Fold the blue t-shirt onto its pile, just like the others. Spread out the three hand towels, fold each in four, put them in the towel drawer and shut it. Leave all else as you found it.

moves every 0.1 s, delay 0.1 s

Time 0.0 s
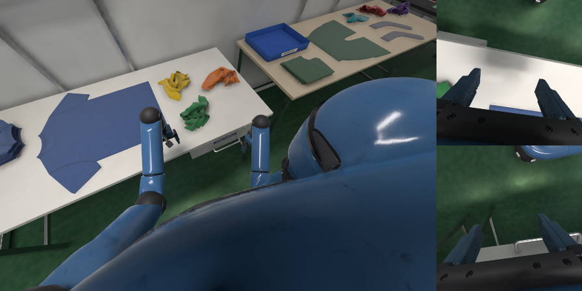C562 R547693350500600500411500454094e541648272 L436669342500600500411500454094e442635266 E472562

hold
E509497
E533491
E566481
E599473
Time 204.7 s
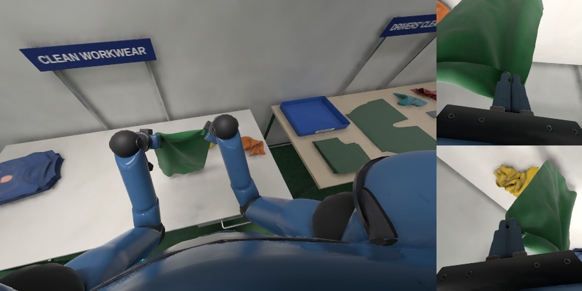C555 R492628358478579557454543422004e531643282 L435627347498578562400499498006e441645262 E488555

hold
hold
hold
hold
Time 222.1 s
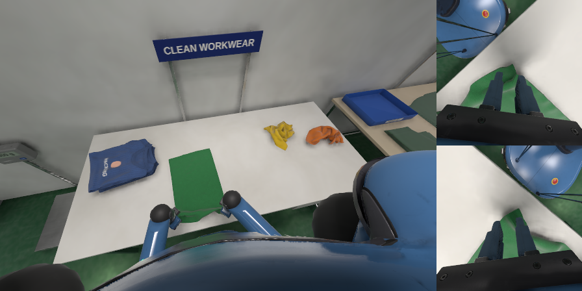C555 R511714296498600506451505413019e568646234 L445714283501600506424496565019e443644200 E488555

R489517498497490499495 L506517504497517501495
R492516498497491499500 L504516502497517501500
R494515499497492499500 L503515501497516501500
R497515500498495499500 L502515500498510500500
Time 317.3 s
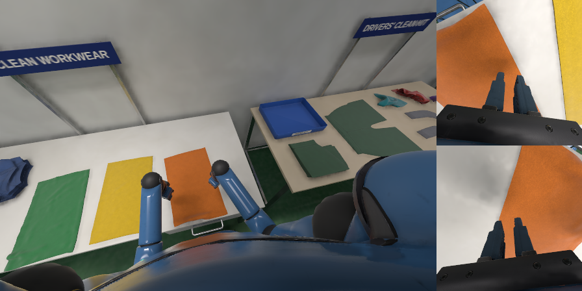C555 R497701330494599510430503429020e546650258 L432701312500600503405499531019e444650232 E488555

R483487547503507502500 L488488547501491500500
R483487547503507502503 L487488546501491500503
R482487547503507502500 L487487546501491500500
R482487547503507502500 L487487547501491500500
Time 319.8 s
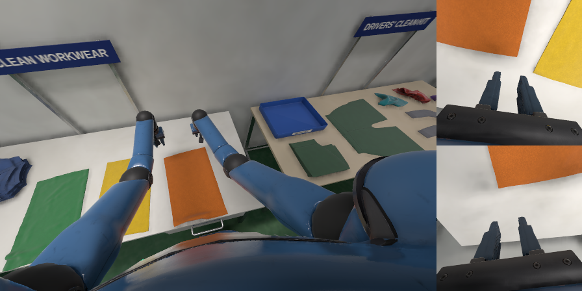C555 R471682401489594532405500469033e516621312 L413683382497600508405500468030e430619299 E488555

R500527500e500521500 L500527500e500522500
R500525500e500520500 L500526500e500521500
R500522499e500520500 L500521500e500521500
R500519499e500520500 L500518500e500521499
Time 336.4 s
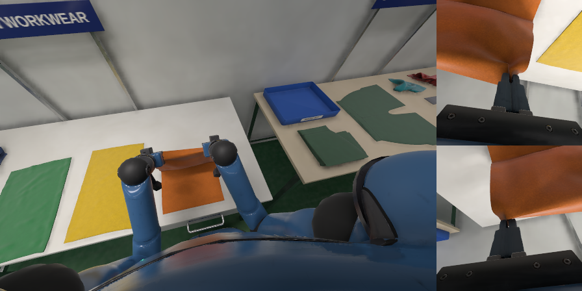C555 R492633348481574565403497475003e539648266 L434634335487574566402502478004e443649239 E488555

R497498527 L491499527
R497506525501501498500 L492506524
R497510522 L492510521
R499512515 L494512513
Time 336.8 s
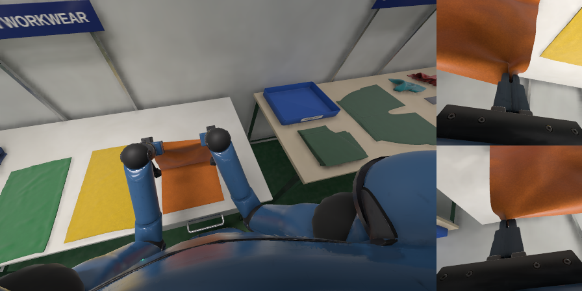C555 R489634359484574565403499477003e534646274 L432635346487574566402502478004e443648250 E488555

R502513506 L496513505
R504514496 L498513496
R506514489 L500513488
R507513483 L501513482
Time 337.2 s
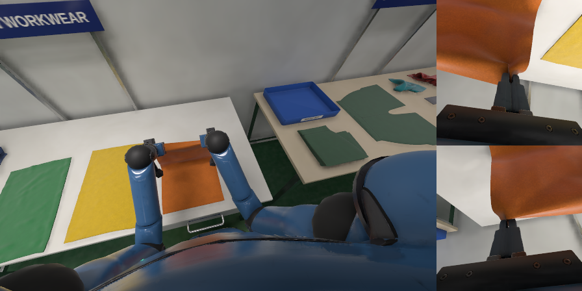C555 R489640359484574565403499477003e535647272 L432641347487574566402502478004e443648248 E488555

R508514480 L502514479
R508516480500500499500 L502516478
R507517479500500500500 L502517479
R507518479499500501500 L502519478500499500500
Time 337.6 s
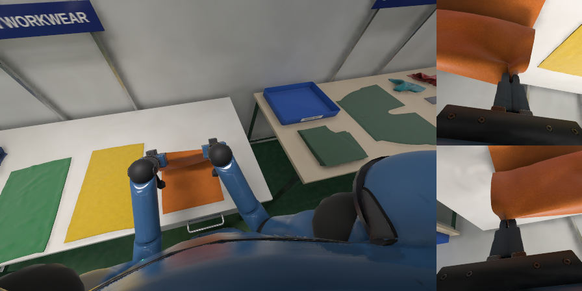C555 R491646350483574565403499476003e542649263 L434647338487574566402502478004e443650235 E488555

R508520479499499503500 L502520477500500499500
R508522477500499503500 L503522476501500499500
R509523475500499503500 L503523476501500500500
R509525474500498503500 L503524475501500500500
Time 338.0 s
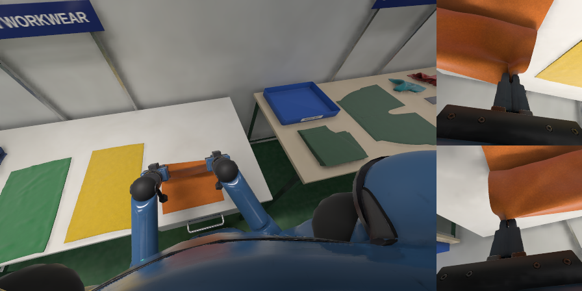C555 R493653341479573564403494475003e552650251 L436655329489574567402504479004e444649219 E488555

R509525474500498503500 L504525474501500499500
R509525475499499503500 L504525474501500499500
R509525475499499503500 L503525474501500499500
R508525475500499503500 L503525475501501499500
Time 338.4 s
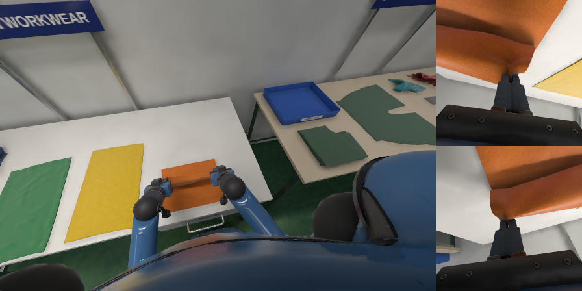C555 R497665329472572563405487473003e564647238 L439666316492572568402507480004e443644201 E488555

R508525475500498503500 L503524476501501499500
R508523477499498503500 L503522477501500499500
R508521479499499503500 L503521479501500499500
R507519481500499503500 L502518481500500499500
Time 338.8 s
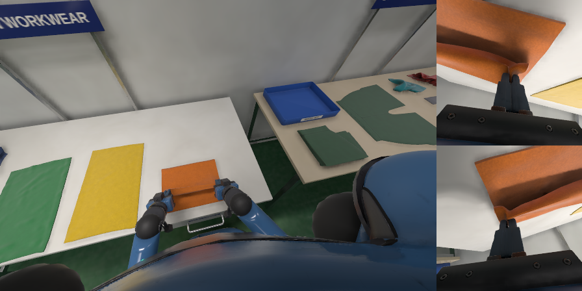C555 R499675318466571562407480470003e576642228 L441676306495571570402511482004e443638186 E488555

R506518482500498502500 L502516483500500499500
R506516484 L502515485
R506514486499500500500 L501513486
R506512489 L500510489
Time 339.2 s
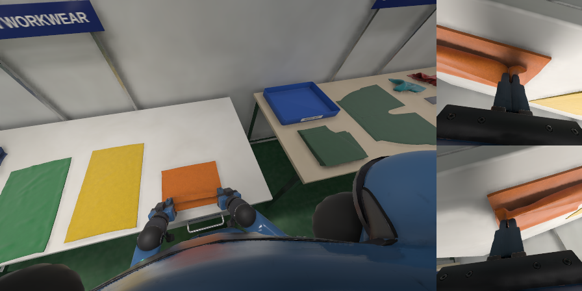C555 R501681311462569561408477469003e585637225 L443682299496571570402512482004e441633179 E488555

R505509492500500499500 L500507492
R504506495 L499505495
hold
L498502500
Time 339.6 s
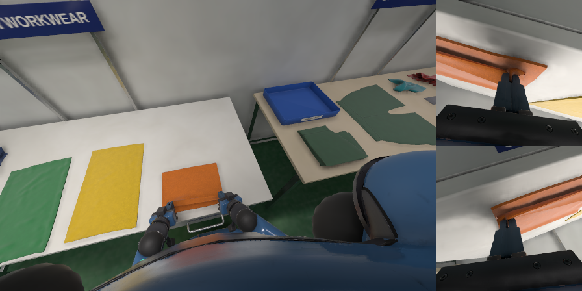C555 R501684308461569561408476469003e589636225 L443684296497571570402513483004e439630176 E488555

hold
hold
R503501498 L497500499
R504499496500500498514 L497499498500500501514
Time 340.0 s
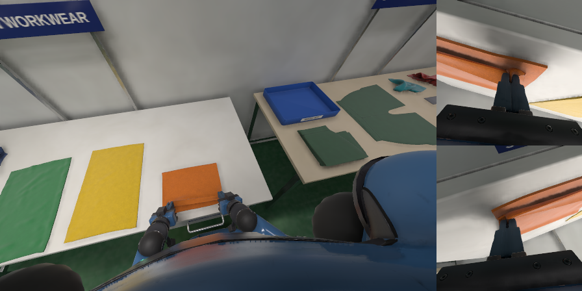C555 R502684307461569561408476469003e589636225 L444684296497571570402513482004e438630176 E488555

R505498495500500498511 L496499497500500501510
R506498494500501499519 L495499497500499501518
R506498493 L495499495
R503497494500500499513 L497497494500500500526
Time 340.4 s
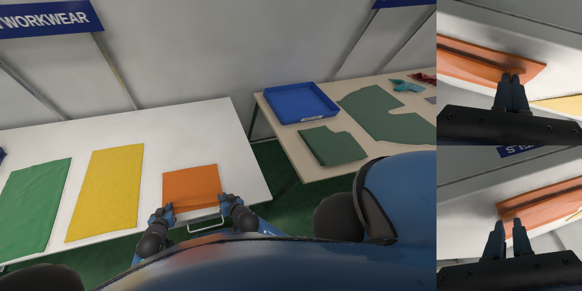C555 R503683305462569561408477469017e592634226 L443683295496571570402512483004e440629174 E488555

R502496494 L497496494500500500500
R503496494499500500516 L498495495500500500515
R503494496497500498500 L498494495497500500500
R503492498495500496505 L499492495495500500505
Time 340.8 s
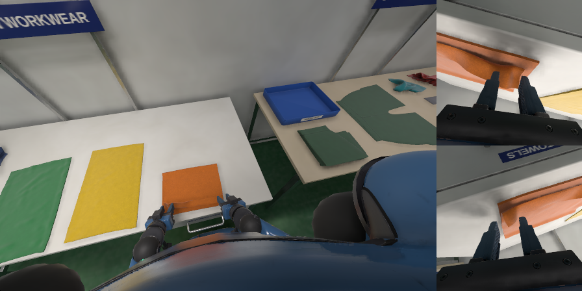C555 R505681302463570561407478469035e596632228 L441681292496572570402512482034e443627172 E488555

R502492499494500496500 L499490496494499500500
R502491499494500496504 L499491496493499501504
R503491499494500496500 L499491496493500500500
R503492498495500496500 L500491496494500500500
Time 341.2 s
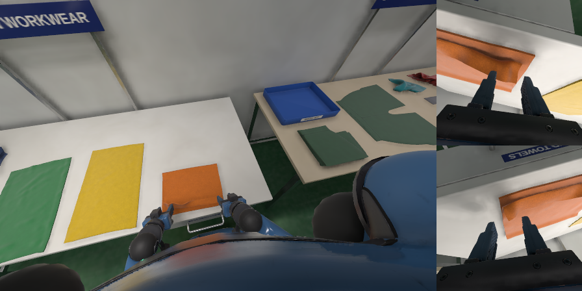C555 R506677302467578554406481471044e592634226 L441677290495578563402509481043e443628173 E488555

R502495499497500497500 L500494497
R500498500
hold
hold
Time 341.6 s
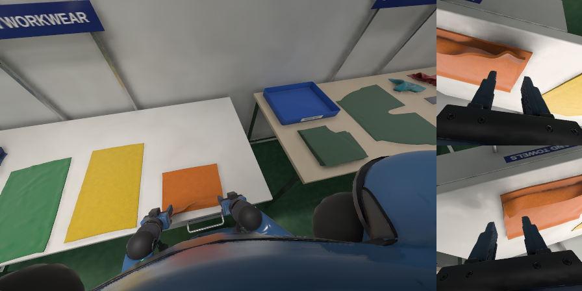C555 R506675301470581551406483472044e589636226 L441675289495580559402509480043e443629174 E488555

hold
hold
hold
hold
B497504495
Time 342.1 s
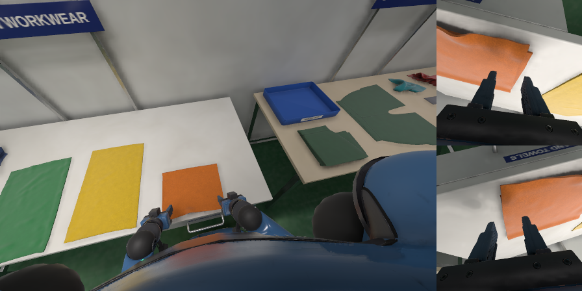C555 R506675301470581551406483472044e589636226 L441675289495580559402509480043e443629174 E488555

B493510486
B489517477
B485522469
B482527462
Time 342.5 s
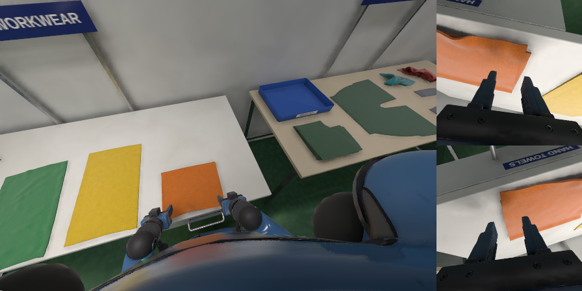C555 R506675301470581551406482472044e589636227 L440675288495580559402508480043e444629174 E488555

B479532457
B477535452
B476537448
B476539447
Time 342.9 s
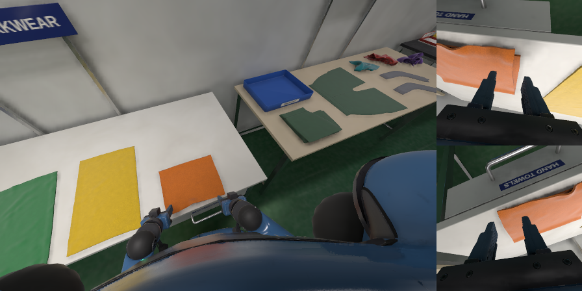C555 R506675301470581551406483472044e591636230 L441675289495580559402509480043e446629174 E488555

B475539447
B476537449
B477535452
B480531457
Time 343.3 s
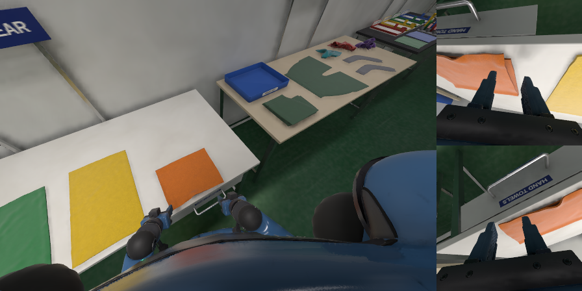C555 R506675301470581551406483472044e591636230 L441675289495580560402509480043e446629175 E488555

B483526463
B486521470
B489516478
B493509487
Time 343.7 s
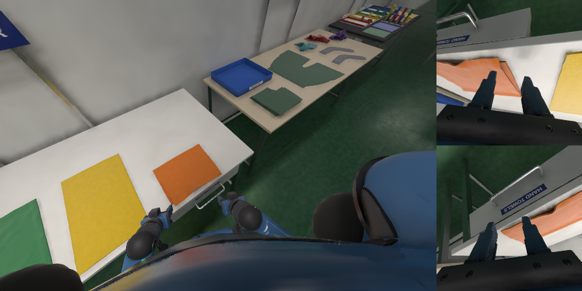C555 R506675301470581551406483472044e590636227 L441675289495580560402509480043e444629174 E488555

hold
hold
hold
hold
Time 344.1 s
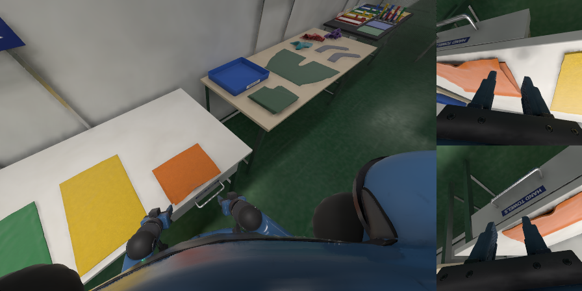C555 R506675301470581551406483472044e589636226 L441675289495580560402509480043e443629174 E488555

hold
hold
hold
hold
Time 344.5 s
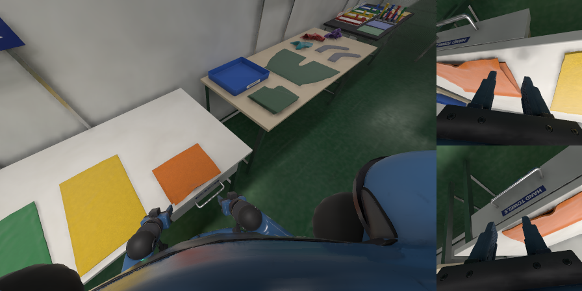C555 R506675301470581551406483472044e590636226 L441675289495580560402509480043e444629174 E488555

hold
R498500501500493498500 L499500503498505501500
R494499501500486495500 L497499506497510502500
R490498503500483494500 L493498512497512502500
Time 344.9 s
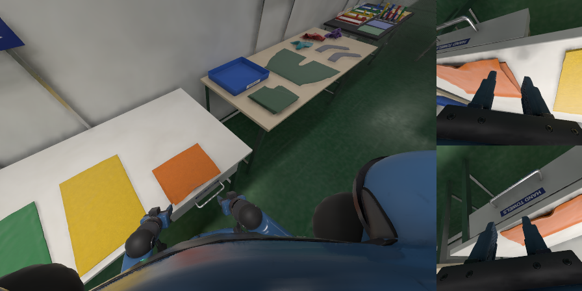C555 R506675301468581549408485465044e588636225 L440675290497581558401507485043e446630175 E488555

R486498505500483494500 L490498517497512502500
R483498507500483494500 L488498522496512502500
R481498508500483494500 L486498525496512502500
R479498508500484494500 L484497528496512502500
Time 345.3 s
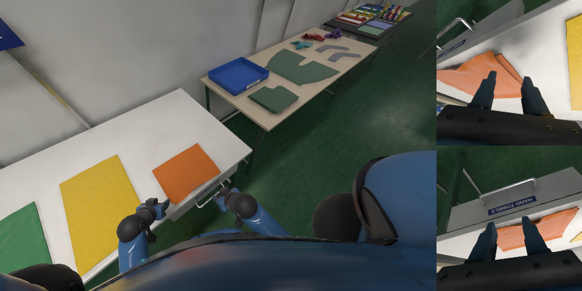C555 R499674304464584540419493442044e579640227 L436674298505584554400504503043e456638188 E488555

R477497508500484494500 L483496529496512503500
R475497508499483495500 L482496530497512503500
R475497509499483495500 L482497530497512502500
R475497509500484494500 L483497529496512502500
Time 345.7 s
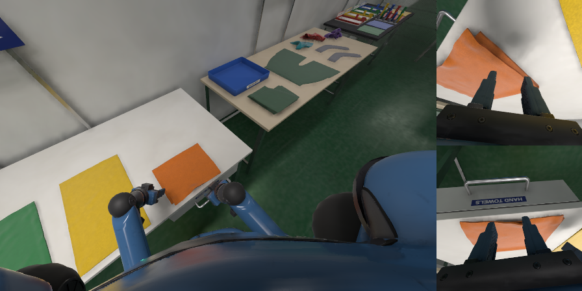C555 R489673308463588530436499423044e568646237 L428673311511587548402500522043e453647210 E488555

R475498507500484494503 L484497528496511502503
R476498506500483494500 L486498525497511502500
R478499505500483494500 L488498522497512503500
R479500503500484495500 L490499519497511503500
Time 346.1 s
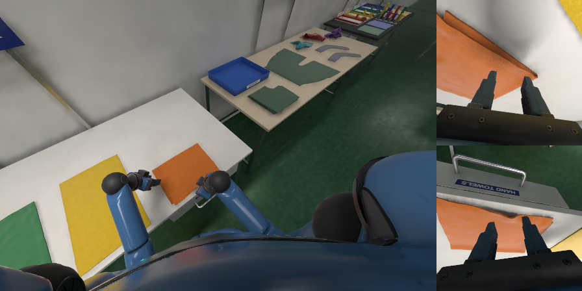C555 R478672311465591521458504409047e555649248 L422672323516590541408499539044e445650230 E488555

R479500501500484495500 L492500516497510502500
R478502499500483494500 L494502514497509502500
R478504498500484494500 L494505513497509502500
R477505497500484495500 L494507512498509501500
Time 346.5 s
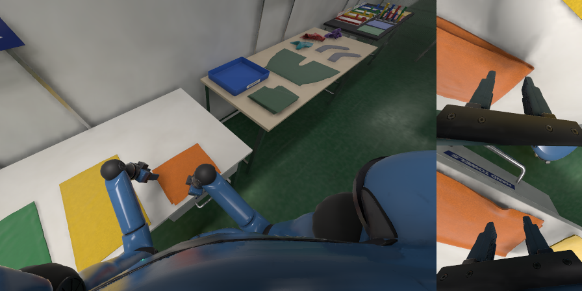C555 R469673311468594513480507402047e545650257 L419672329519592534414498552046e439649242 E488555

R475506496500483495500 L495508512498508501500
R474508496500483494500 L496509511498508502500
R474508495500484494500 L496509511498508502500
R475508494500484495500 L496509510498508502500
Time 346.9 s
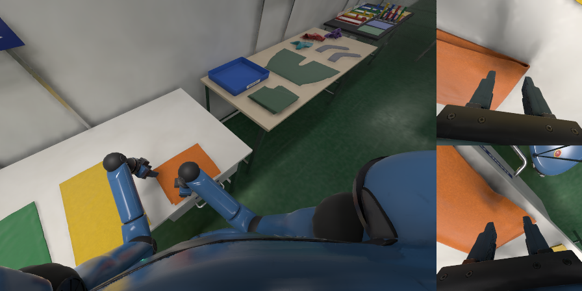C555 R457676310475597505509507401047e535648264 L416677335521594528423499564046e436648249 E488555

R477508495500484495500 L496508509498508502500
R478508495500484494500 L497507507497509502500
R480508495500483494500 L498507505497509502500
R483507495500483495500 L499505503498508501500
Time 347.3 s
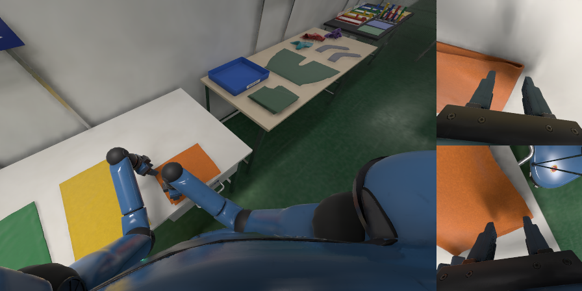C555 R447680307483599499534505406047e524645269 L415681339522595521432499574046e433646255 E488555

R487505496500484495500 L499503501498507501500
R491503497500484495500 L499501501499504501500
R495502498500485495500
R498501499500491497500
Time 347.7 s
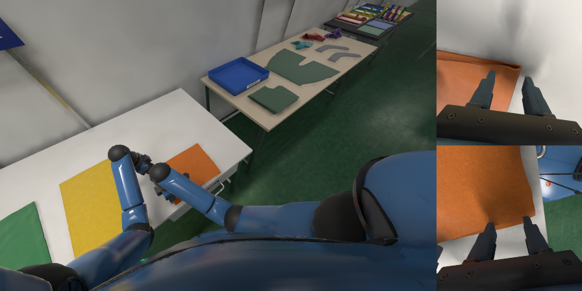C555 R442683306492600496557501418047e516642271 L414682340522596517439500579046e432645258 E488555

R499500500500497499500
hold
hold
R501501500 L501501500
R500504500 L501504500
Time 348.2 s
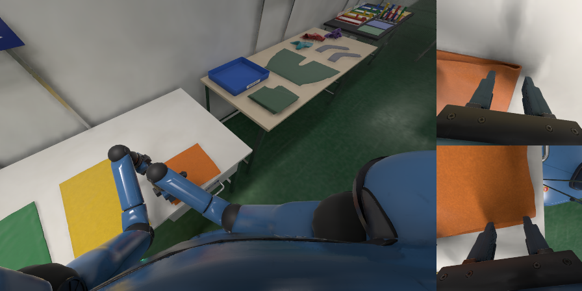C555 R441683306495600496561500421047e514641272 L414682340522596517439500579046e432645258 E488555

R500507500 L502507500
R500508499 L502508500
R501509499 L502509500
R500509500 L502509501
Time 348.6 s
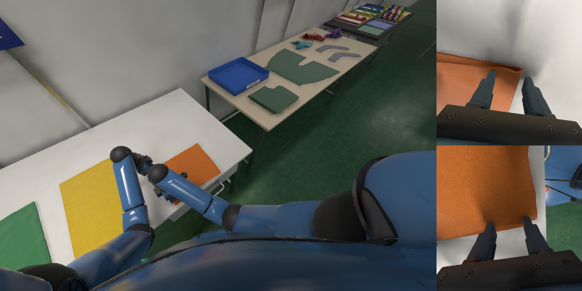C555 R441685306494600496561500421047e514641272 L415685340522596517439500579046e433645258 E488555

R500507500 L502507501
R500504500500500500494 L501504500500500500494
R500503500
R500502501500500500490 L501502499500500500488
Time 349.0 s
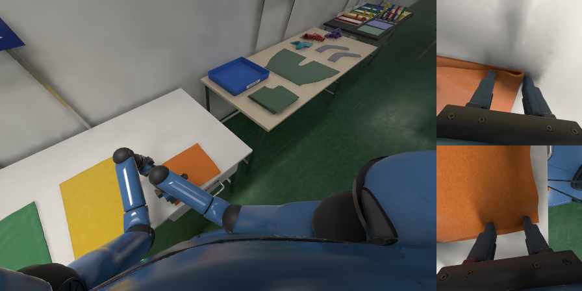C555 R441688306494600496561500421047e514641272 L416688340522596517439500579046e433646258 E488555

R499502502500500500490 L501502499
R499502502500500500490 L501501499500500500493
R499502501500500500493
R499502501500500500490 L500501500500500501494
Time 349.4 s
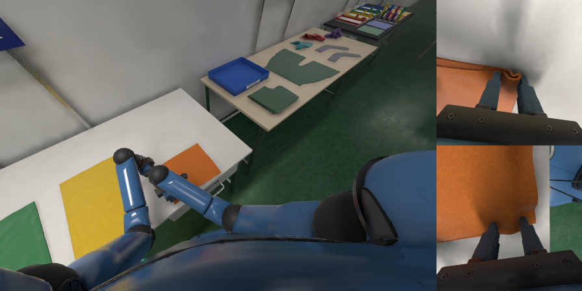C555 R441688307494600496561500421037e514641272 L416688340522596517439501579030e433646257 E488555

R499502501500500500490 L500501499
R500502501499500500490 L500501499501500500494
R500502501499500500490
R500502500500500499490 L500501500500500500494
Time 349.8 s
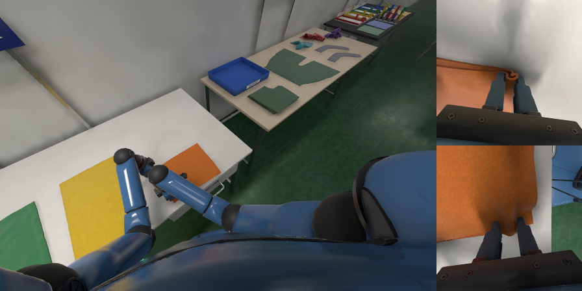C555 R440688307494600496561501421028e514641273 L416688339522596517439500579019e433646257 E488555

R500502500500500499490
R500503501499500500490 L500501500500500500493
R500502501499500500490 L500501499501500500493
R500503500500500499491 L500501500501500501494
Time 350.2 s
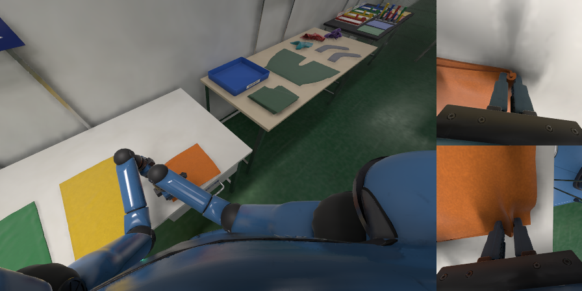C555 R440688308494600496561501421019e513640273 L417688339522596516439501579011e433646257 E488555

R500503499500500499492 L500501500500499501494
R501503499499500500494 L500501500500499500494
R501503499499500499495
R502503499499500499495 L498501501501500501495
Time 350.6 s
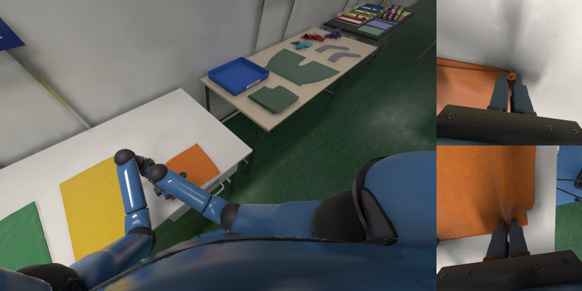C555 R439688308493600497561501421009e513640273 L417688338522596516439501579010e434646256 E488555

L498501501501500501495
L498501502501500501495
R502503498 L498501502
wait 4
R503500499500500500500 L499499502
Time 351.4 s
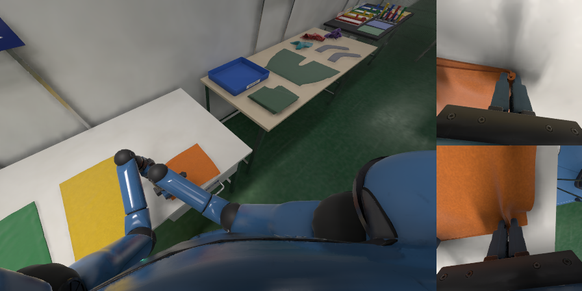C555 R439688308493600497561501421008e513640273 L418688338522596516439501579009e434646256 E488555

R504497501501500502500 L501496502
R505493503501500503500 L504491503501500502500
R506489504501500503500 L506487504
R507486505502500503500 L507486505
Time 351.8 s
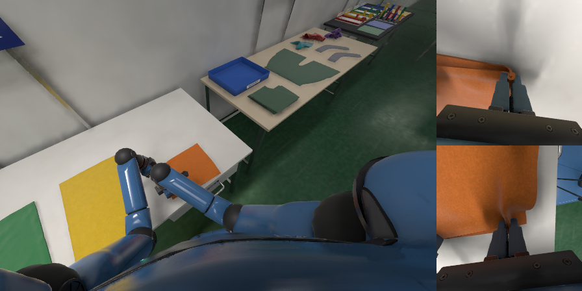C555 R441686309490599498561505421008e515641272 L419685338521596517439500579009e435646255 E488555

R508485507502500503500 L508485506501500502500
R510485508502500504500 L509485507501500503500
R510486508502500504500 L510486507500499503500
R506491505 L506491505
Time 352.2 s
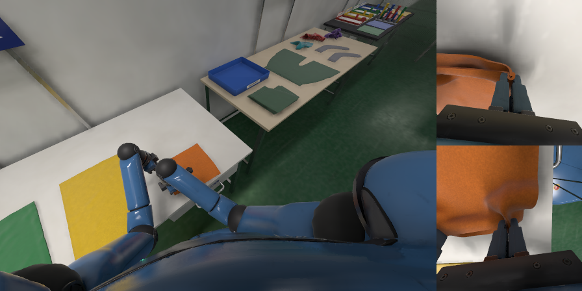C555 R444679313484599501560511421008e519643272 L423679341518597517439497579009e435646257 E488555

hold
R500500500
hold
R501499501500500501500 L501498501
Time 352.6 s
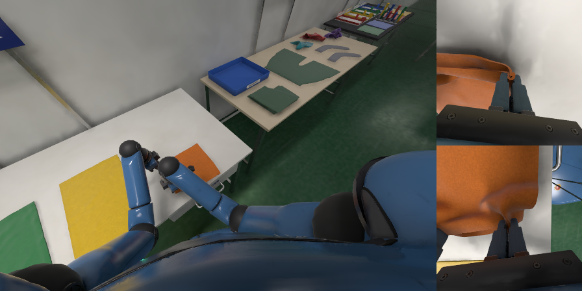C555 R445678313483599502560512421008e520643272 L424678342517597517438497578009e436645259 E488555

R507492505501500503500 L507492505501500501500
R514486510502500504500 L513487510501500503500
R516485512502500504500 L515486512501500504500
R516487512502500505500 L515487512500500504500
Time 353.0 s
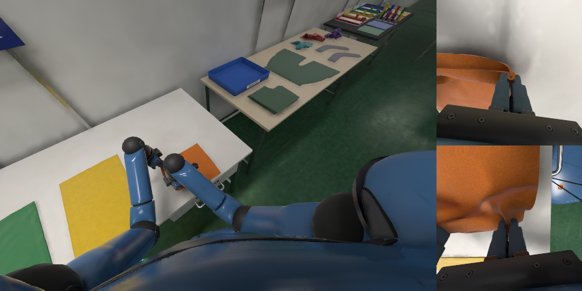C555 R449674316479598504560516421008e523644272 L428674345514597518438495578009e436645261 E488555

R515490511502500505500 L514488511500500504500
R513491510502500504500 L513491510499500505500
R513492510501500504500 L513492510499500505500
R513493510500500504500 L513493510499499505500
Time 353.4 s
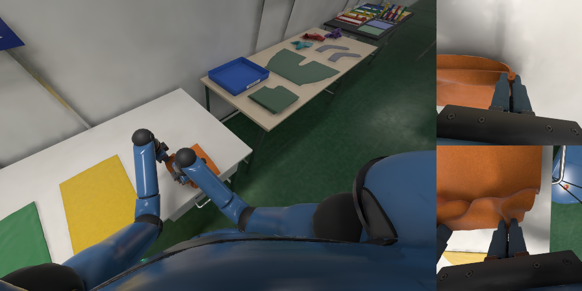C555 R455670321473596506559521422008e527645271 L433670349509598517438492578009e439643266 E488555

R513495511501500504500 L513495511499499506500
R513497511501500504500 L514497511498500506500
R514500510499500504500 L514500510497500506500
R514503510497500505500 L513503510495500507500
